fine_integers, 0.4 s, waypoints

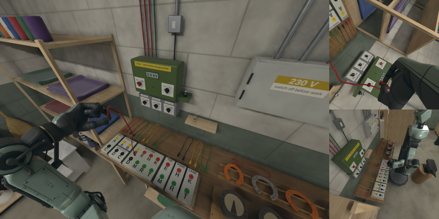R 432 -276 541, -56 -81 -17, 82 -57 0, 0, tips 23 43 129, 24 68 131, 8 54 76, -14 51 68. Base. Head -62 38. Camera 71 -76 839, 37 -70 -62, -88 -47 0
43218,-27649,54052,17981,9426,-15131,0,2277,4302,12877,2448,6788,13133,835,5361,7644,-1362,5109,6789,0,0,0,-10828,6638

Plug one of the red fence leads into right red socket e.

42951,-27658,44379,17976,9427,-15136,0,2679,6892,11265,3048,4188,11133,835,5461,7543,-1362,5160,6734,-4,0,2,-10824,6640
